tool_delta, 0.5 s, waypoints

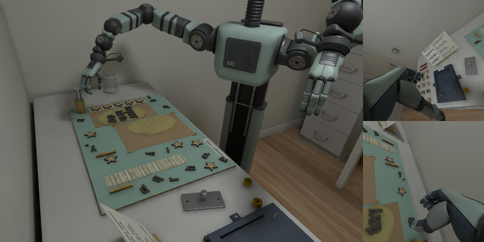R -348 422 955, 0 100 0, -48 0 -88, 42, tips 13 12 105, 18 67 105, 3 67 105, -10 68 102. L 315 237 524, 0 100 0, 52 0 85, 81, tips 13 10 103, 18 -89 104, 3 -89 105, -11 -90 102. Base. Camera 584, 2 50 86, 100 -5 0

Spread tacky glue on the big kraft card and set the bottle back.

R372484500500500497501t500499500i500500500m500500500r500500500 L500500500 B500500500
